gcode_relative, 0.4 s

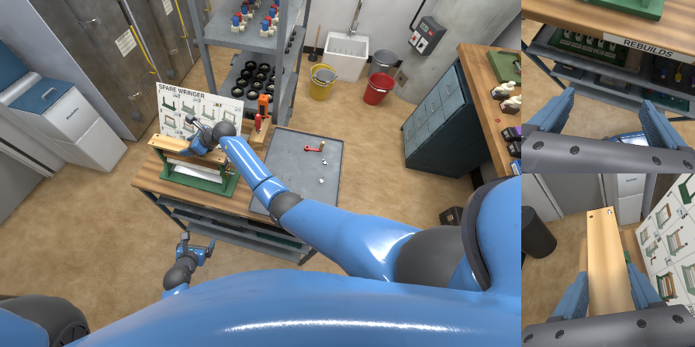R 647 189 1087, 34 71 -62, 90 -43 0, 55. L 334 193 887, 66 -13 -74, -27 -96 -7, 94. Base. Camera 97 -10 1748, 50 -8 -86, -16 -99 0

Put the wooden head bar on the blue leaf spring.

T1 G91 G1 X0.3 Y0.3 Z-2.4 A0.2 B0.0 C0.0 S66.2
